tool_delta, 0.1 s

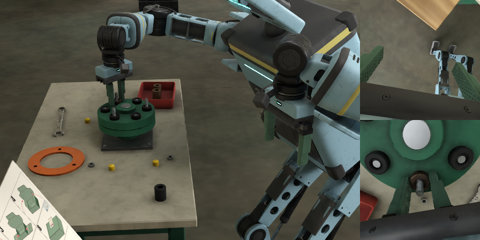R -217 703 1594, 0 100 0, -74 0 -68, 29. L 216 567 1021, 0 100 0, -43 0 90, 110. Base. Camera 817, -1 44 90, 100 2 0

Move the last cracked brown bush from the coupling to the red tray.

R500500489500500500492 L500500500
